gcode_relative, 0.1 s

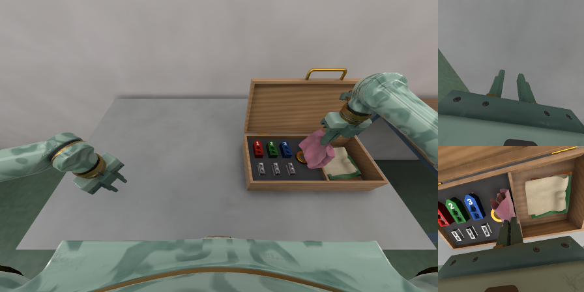R 445 -388 171, 0 1 -100, 2 -100 -1, 4. L 311 354 97, 0 0 -100, 86 -50 1, 27. Base. Head 0 54. Camera 123 0 592, 58 0 -81, 0 -100 0

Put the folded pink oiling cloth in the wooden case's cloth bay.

T1 G91 G1 X-0.8 Y-8.0 Z-5.5 A0.6 B0.1 C0.0 S5.9
